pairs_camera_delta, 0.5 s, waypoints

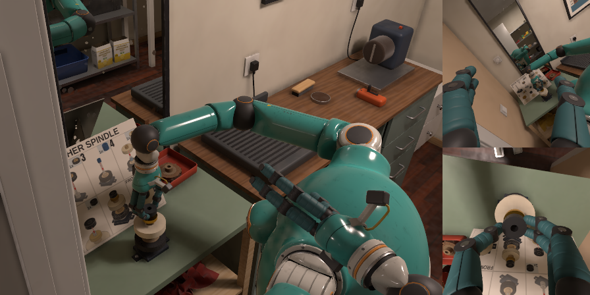R -200 169 1310, -6 81 58, -56 46 -69, 30, tips 0 -28 145, 12 20 146, -12 18 146. L 106 64 717, -53 -52 67, 64 28 72, 126, tips 0 75 145, 12 -74 147, -12 -74 147. Base. Camera 1085, 6 -80 -59

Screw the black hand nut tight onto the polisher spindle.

R: position x=-1 y=-1 z=+4 rotation rx=-3.7 ry=+50.9 rz=+36.8 grip=-15 thumb thumb_x=+0 thumb_y=+12 thumb_z=-4 index index_x=+0 index_y=-11 index_z=-4 middle middle_x=+0 middle_y=-8 middle_z=-3 | L: position x=+0 y=+0 z=+0 | base forward=+0 left=+0 turn_left=+0.0
